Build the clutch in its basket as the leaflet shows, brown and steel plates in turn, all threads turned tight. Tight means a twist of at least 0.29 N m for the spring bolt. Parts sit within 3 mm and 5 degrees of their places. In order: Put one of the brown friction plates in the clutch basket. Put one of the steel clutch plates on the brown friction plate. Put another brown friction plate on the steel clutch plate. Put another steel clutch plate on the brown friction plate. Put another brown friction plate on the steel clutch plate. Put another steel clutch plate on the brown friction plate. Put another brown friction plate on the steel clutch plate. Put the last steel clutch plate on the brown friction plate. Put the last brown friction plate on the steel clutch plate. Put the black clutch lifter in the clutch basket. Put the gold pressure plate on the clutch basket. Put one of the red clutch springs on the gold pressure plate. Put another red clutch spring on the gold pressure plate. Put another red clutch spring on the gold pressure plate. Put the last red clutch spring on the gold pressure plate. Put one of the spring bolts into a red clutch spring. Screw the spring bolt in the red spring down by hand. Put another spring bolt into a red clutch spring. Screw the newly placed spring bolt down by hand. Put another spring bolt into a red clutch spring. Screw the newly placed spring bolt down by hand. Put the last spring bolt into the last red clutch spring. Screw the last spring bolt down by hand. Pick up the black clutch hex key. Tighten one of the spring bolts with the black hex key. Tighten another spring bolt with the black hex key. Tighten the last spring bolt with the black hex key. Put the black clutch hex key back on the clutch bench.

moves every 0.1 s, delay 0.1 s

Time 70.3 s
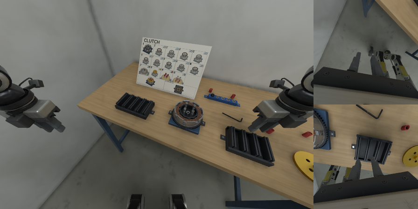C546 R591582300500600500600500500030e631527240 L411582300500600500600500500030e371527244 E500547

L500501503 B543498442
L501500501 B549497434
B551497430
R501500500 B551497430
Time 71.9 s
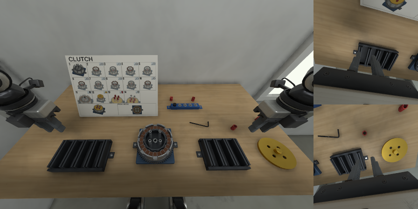C547 R591582300500600500600500500030e631527239 L411582300500600500600500500030e371527240 E500547

R474507521
R461511532
R454513538
R450514540
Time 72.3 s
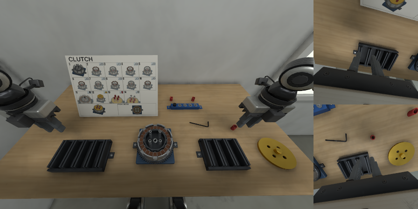C547 R582585308500600500600500500026e629524253 L411582300500600500600500500030e371527240 E500547

R449514541e468496562
R449514541e462498558
R450514541e458500552
R450514541501499500500
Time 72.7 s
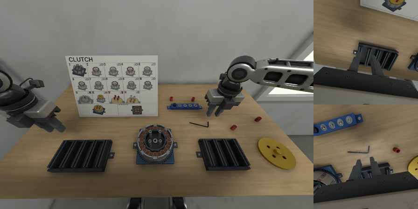C547 R560591325500600499600500500026e615523281 L411582300500600500600500500030e371527240 E500547

R450514542
R450514541
R453513539
R462510532
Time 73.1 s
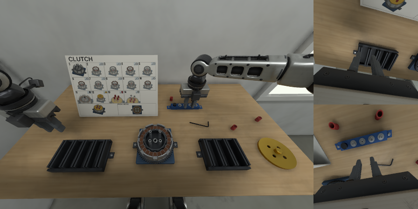C547 R536598344501600500600499501026e588527302 L411582300500600500600500500030e371527240 E500547

R473507523
R486503513
hold
R501500501500500501500
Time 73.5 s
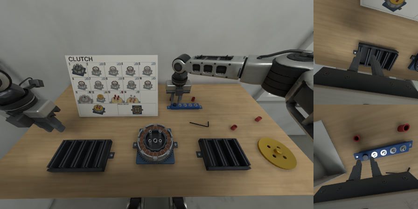C547 R526600352501600500600499501026e578530306 L411582300500600500600500500030e371527240 E500547

hold
hold
R500506500e498499501
R501511501
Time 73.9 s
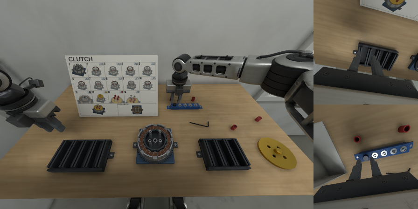C547 R526600352500600500600500501026e579530306 L411582300500600500600500500030e371527240 E500547

R501513501
R500512500
R500507500
R500502500500500500474
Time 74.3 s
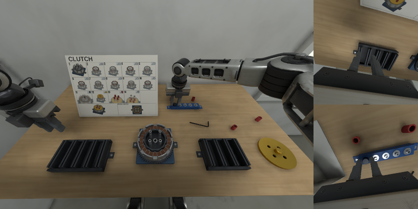C547 R526606353500600500600500501026e578532306 L411581300500600500600500500030e371527240 E500547

hold
hold
hold
R500499500
R500491500
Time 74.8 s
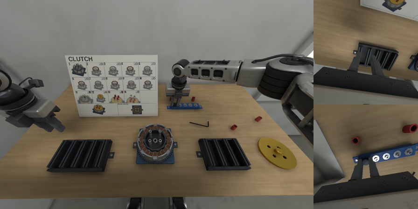C547 R526606353500600500600500501018e578532306 L411582300500600500600500500030e371527240 E500547

R500483499
R496477492
R491475482
R484476468
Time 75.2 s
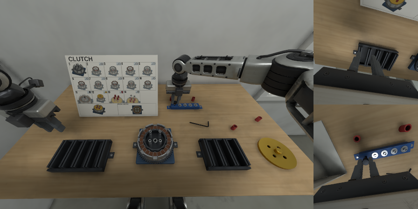C547 R526600351500600500600500500018e579529305 L411582300500600500600500500030e371527240 E500547

R478477456e507482497
R476477450
R475477449
R474478449
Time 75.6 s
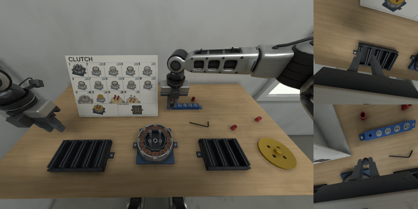C547 R518590334500600500600500501018e582522304 L411582300500600500600500500030e371527240 E500547

R474478449
R475478451e485482502
R477481454500500500500
R481491462
